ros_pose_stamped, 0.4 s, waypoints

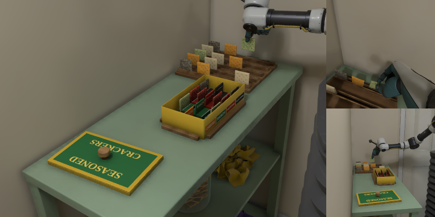R 381 -703 104, 30 -16 -94, -32 -95 6, 0, tips 15 38 124, 17 54 126, 6 44 71, -10 40 63, -21 39 57. Base. Camera 186 629 589, 33 -80 -50, -93 -35 -5
pose: {position: {x: 0.3806, y: -0.7032, z: 0.1040}, orientation: {x: 0.973, y: -0.154, z: 0.161, w: 0.057}}
gripper: {position: 0.0000}
thumb: {thumb_x: 0.0150, thumb_y: 0.0383, thumb_z: 0.1240}
index: {index_x: 0.0170, index_y: 0.0538, index_z: 0.1255}
middle: {middle_x: 0.0065, middle_y: 0.0439, middle_z: 0.0714}
ring: {ring_x: -0.0100, ring_y: 0.0404, ring_z: 0.0633}
little: {little_x: -0.0208, little_y: 0.0389, little_z: 0.0569}
base: {forward: 0.0000, left: 0.0000, turn_left: 0.000}

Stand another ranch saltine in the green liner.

pose: {position: {x: 0.3861, y: -0.6319, z: 0.1382}, orientation: {x: 0.987, y: -0.013, z: 0.156, w: 0.045}}
gripper: {position: 0.0004}
thumb: {thumb_x: 0.0161, thumb_y: 0.0491, thumb_z: 0.1201}
index: {index_x: 0.0187, index_y: 0.0423, index_z: 0.1213}
middle: {middle_x: 0.0064, middle_y: 0.0439, middle_z: 0.0664}
ring: {ring_x: -0.0099, ring_y: 0.0404, ring_z: 0.0584}
little: {little_x: -0.0205, little_y: 0.0391, little_z: 0.0532}
base: {forward: 0.0000, left: 0.0001, turn_left: 0.000}
